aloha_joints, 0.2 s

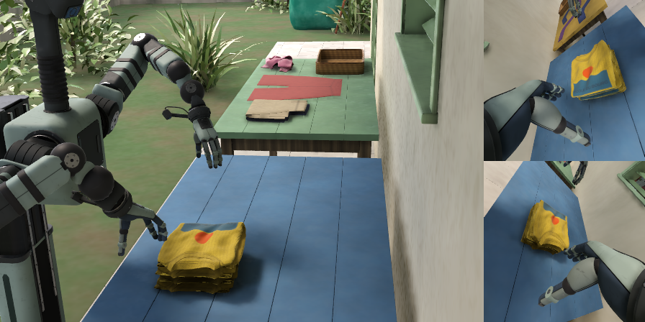R joints 165 96 44 136 76 -22 -94, 338 -281 1004, 0 0 -100, 57 82 0, 81, tips 12 -10 103, 17 87 105, 3 89 105, -10 90 102. L joints 160 58 31 134 35 -16 -68, 389 177 1035, 1 0 -100, -57 82 0, 81, tips 12 11 103, 18 -89 104, 3 -90 105, -10 -90 102. Torso joints 723. Base. Camera 779 -1481 1640, -16 93 -34, 99 16 -4
[2.798, 1.014, 0.544, 2.344, 0.603, -0.282, -1.191, 1.00, 0.012, 0.011, 0.103, 0.018, -0.089, 0.104, 0.003, -0.090, 0.105, -0.010, -0.090, 0.102, 2.873, 1.679, 0.762, 2.366, 1.326, -0.377, -1.633, 1.00, 0.012, -0.010, 0.103, 0.017, 0.087, 0.105, 0.003, 0.089, 0.105, -0.010, 0.090, 0.102, 0.723, 0.000, 0.000, 0.000]

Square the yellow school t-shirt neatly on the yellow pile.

done
